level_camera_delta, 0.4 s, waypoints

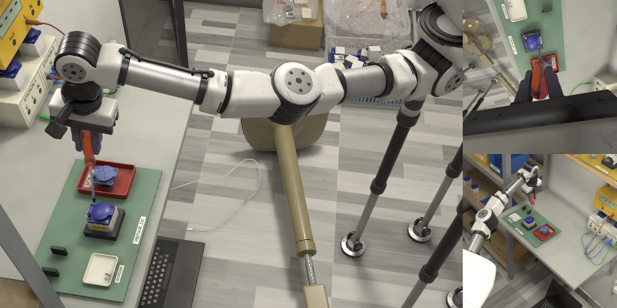R -273 806 644, -13 99 -1, -98 -13 14, 22. Base. Camera 1066, 0 79 61, 100 0 0

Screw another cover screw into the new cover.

R499500499513397501478 B500500500
